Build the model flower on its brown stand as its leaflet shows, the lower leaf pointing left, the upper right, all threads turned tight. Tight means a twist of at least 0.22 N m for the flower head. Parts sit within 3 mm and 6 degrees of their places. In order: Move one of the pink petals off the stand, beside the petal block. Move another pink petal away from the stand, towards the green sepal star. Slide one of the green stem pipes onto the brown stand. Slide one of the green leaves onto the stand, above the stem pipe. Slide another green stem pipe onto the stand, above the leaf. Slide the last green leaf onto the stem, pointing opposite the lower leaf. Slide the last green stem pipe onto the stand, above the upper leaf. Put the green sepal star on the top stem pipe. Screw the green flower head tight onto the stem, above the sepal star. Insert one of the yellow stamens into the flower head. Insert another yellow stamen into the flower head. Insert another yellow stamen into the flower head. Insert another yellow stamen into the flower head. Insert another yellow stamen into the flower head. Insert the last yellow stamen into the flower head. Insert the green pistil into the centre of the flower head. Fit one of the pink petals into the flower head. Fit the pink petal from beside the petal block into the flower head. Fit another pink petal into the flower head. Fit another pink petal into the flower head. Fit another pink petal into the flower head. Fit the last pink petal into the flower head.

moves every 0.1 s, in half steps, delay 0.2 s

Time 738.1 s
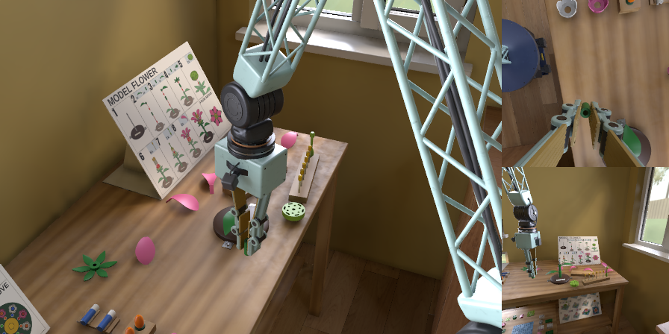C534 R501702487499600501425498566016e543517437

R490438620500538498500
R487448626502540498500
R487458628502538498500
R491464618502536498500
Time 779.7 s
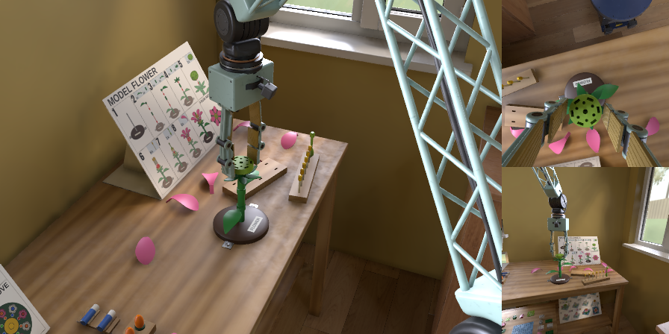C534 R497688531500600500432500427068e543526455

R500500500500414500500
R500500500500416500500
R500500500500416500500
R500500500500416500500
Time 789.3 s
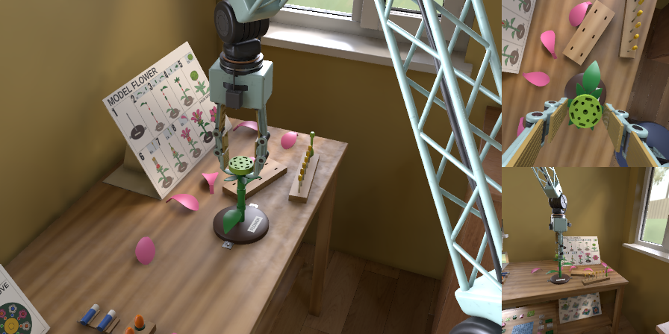C534 R497688531500600500599500487068e543526455

R500500500500416500500
R500500500500416500500
R500500500500416500500
R500500500500414500500
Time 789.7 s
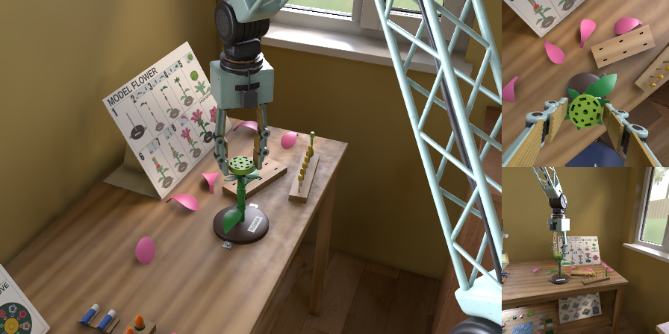C534 R497688531500600500589500546068e543526455

R500500500500414500500
R500500500500416500500
R500500500500416498500
R500500500500416498500
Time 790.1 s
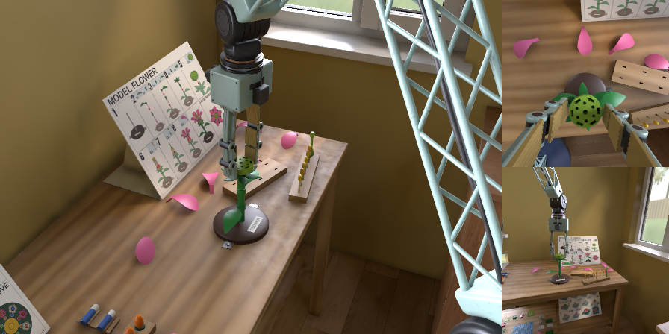C534 R497688531500600500546500589068e543526455

R500500500500416500500
R500500500500416500500
R500500500500416500500
R498500500500414500500
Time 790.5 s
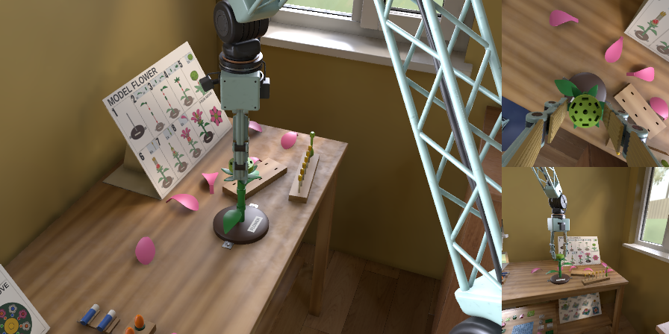C534 R497688531500600500486500599068e543526455

R500500500500414500500
R500500500500416500500
R500500500500416500500
R500500500500416500500
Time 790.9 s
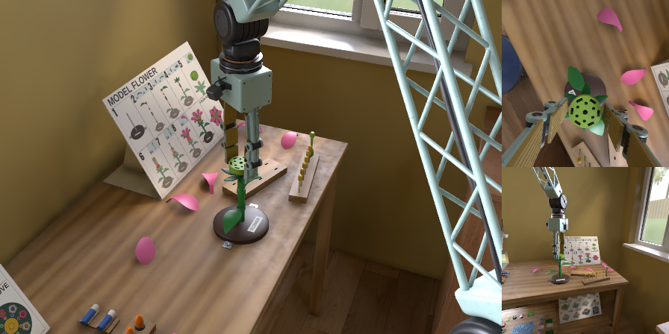C534 R497688531500600500432500573068e543526455

R500500500500416500500
R500500500500416500500
R500500500500414500500
R500498500500434500500
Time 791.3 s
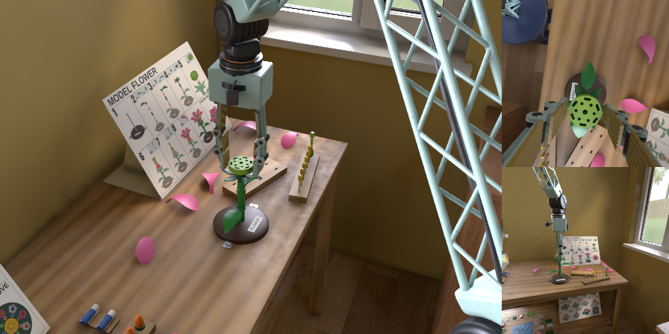C534 R497688531500600500402500520068e543526455

R500498500500466500500
R500500500
hold
hold
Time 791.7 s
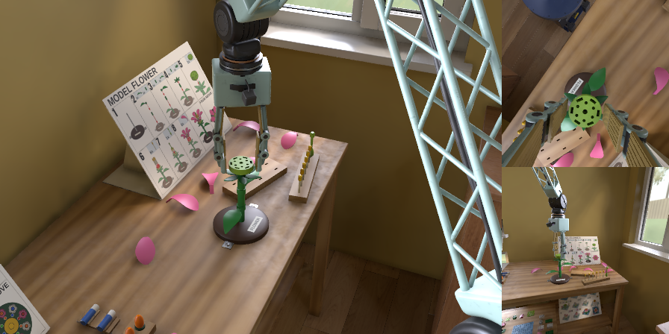C534 R497688531500600500401500489068e543526455

R500500500500502500460
R500500500500500500460
R500500500500500500460
R500500500500500500460
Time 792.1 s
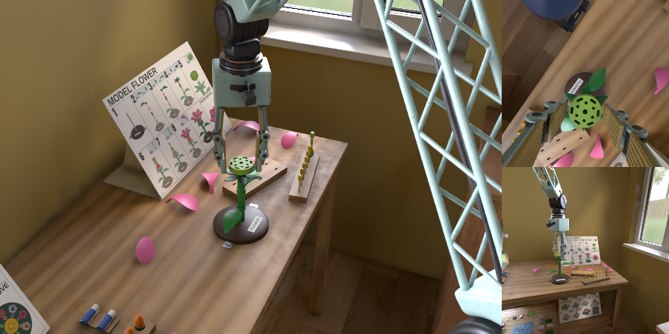C534 R497688531500600500401500490060e543526455

R500500500500500500490
R500500500500500500490
R500500500500518500490
R500500500500552500500
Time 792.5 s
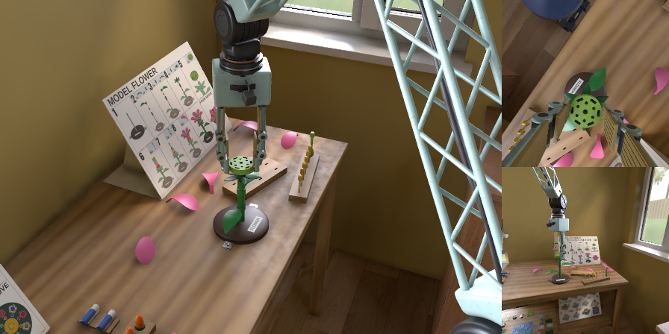C534 R497688531500600500401500490056e543526455

R500500500500578500500
R500500500500586500500
R500500500500584500500
R500500500500584500500
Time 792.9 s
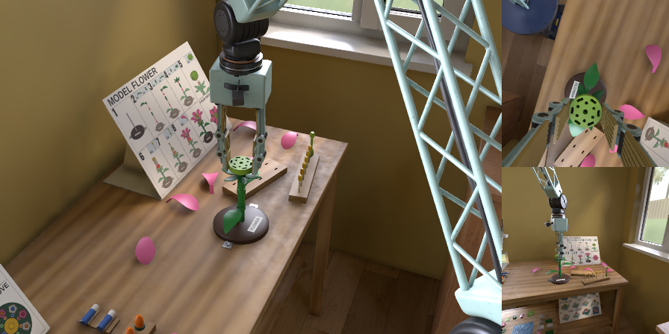C534 R497688531500600500407500536056e543526455

R500500500500586500500
R500500500500586500500
R500500500500586500500
R500500500500584500500
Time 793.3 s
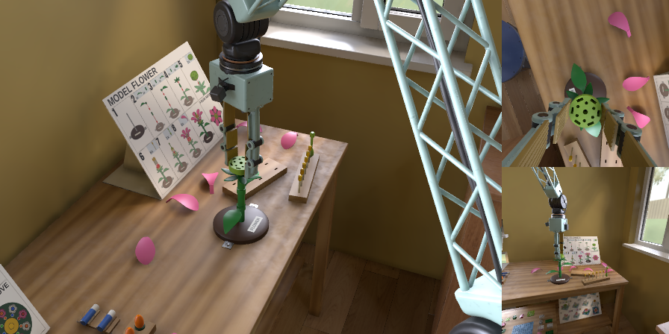C534 R497688531500600500439500579056e543526455

R500500500500584500500
R500500500500584500500
R500500500500586500500
R500500500500586500500
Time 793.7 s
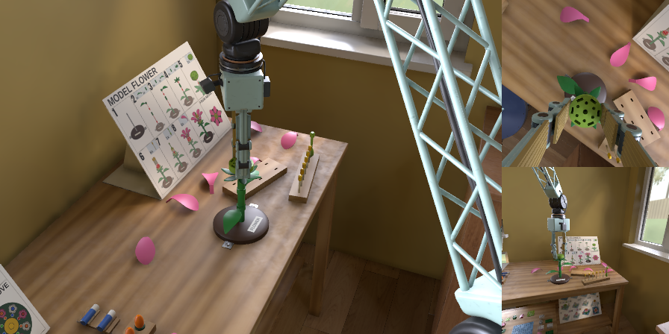C534 R497688531500600500502500600056e543526455

R500500500500586500500
R500500500500586500500
R500500500500586500500
R500500500500584500500
